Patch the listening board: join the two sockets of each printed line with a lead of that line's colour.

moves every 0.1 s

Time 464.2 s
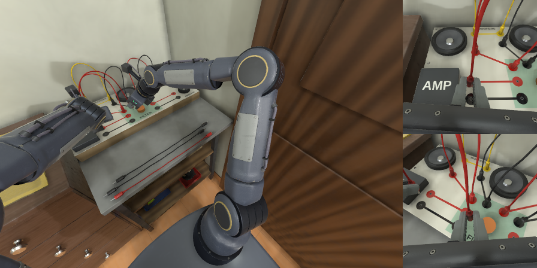C551 R426610380433570523528496596011e530546328 L399611356453569555580507560011e437539253

R478513497498505510500 L492511511510493500500
R483516498 L494513507504497500500
R489513498500500501500 L497511503502499500500
R497507499 L499506500
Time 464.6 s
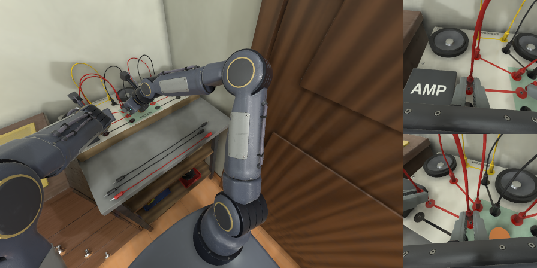C551 R418617379427564524532501595011e526549331 L396617360450564558576500565011e442541259

hold
hold
hold
hold
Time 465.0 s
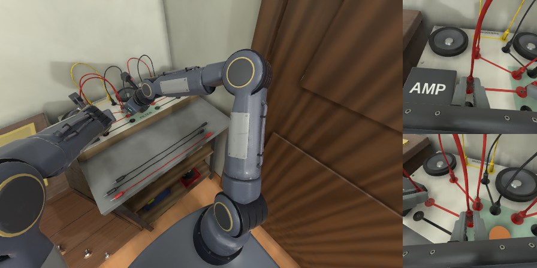C551 R418617379427564524532501595011e526549332 L396617360449564558576500565011e443542259

L500500499
R499500498 L499501499
R499502498 L499502498500500499500
R499504499501500500500 L500504498
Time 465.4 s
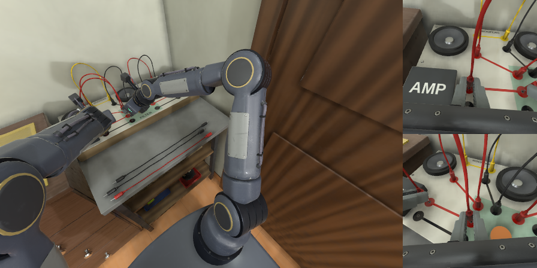C551 R418618379427564524532501595011e525549332 L396618360450564558576500566011e442542259

R500505499 L500505499
R500505499 L500505499
R500505499 L500504499
R500505499 L500506499
